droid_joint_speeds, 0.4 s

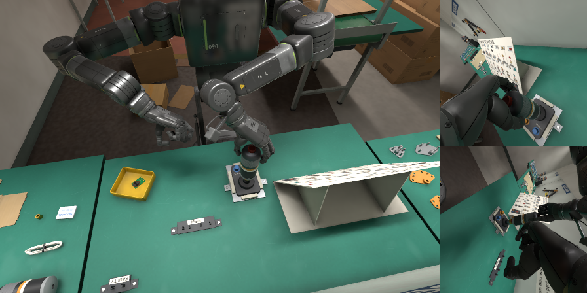R joints 77 71 -76 119 98 -48 -58, 436 -216 201, 47 1 -88, -1 100 1, 25, tips 16 20 106, 16 75 107, 7 44 74, -10 40 66, -21 39 59. L joints 102 -1 -105 72 79 -105 134, 517 6 205, 0 0 -100, -44 -90 0, 58, tips 15 -8 125, 23 -82 126, 6 -80 126, -10 -40 66, -21 -39 59. Torso joints 315. Base. Camera 854 -130 734, -59 7 -81, 16 99 -2

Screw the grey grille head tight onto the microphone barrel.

[0.05, 0.01, -0.07, 0.00, 0.01, 0.03, -0.01, 0.74, 0.000, 0.000, 0.000, 0.000, 0.000, 0.000, 0.000, 0.000, 0.000, 0.000, 0.000, 0.000, 0.000, 0.000, 0.000, 0.00, 0.08, 0.02, 0.17, -0.12, 0.10, -0.18, 0.43, 0.000, 0.000, 0.000, 0.000, 0.016, 0.000, 0.000, -0.003, 0.000, 0.000, 0.000, 0.000, 0.000, 0.000, 0.000, 0.002, 0.000, 0.000, 0.000]
